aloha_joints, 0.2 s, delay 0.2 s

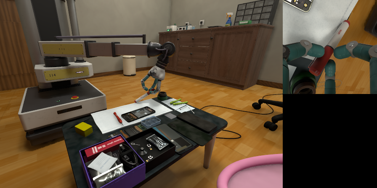R joints -38 147 167 -9 -112 -143, 595 374 340, -21 -35 -91, -98 5 21, 18, tips 0 -18 133, 13 8 131, -15 9 133. Torso joints 85. Camera 1163 -73 599, -77 54 -35, 58 82 0
[-0.656, 0.147, 0.167, -0.160, -1.960, -2.500, 0.13, 0.000, -0.018, 0.133, 0.013, 0.008, 0.131, -0.015, 0.009, 0.133, 0.085]

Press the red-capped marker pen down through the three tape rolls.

[-0.656, 0.147, 0.167, -0.159, -1.959, -2.500, 0.10, 0.000, -0.015, 0.131, 0.013, 0.008, 0.131, -0.013, 0.006, 0.131, 0.112]
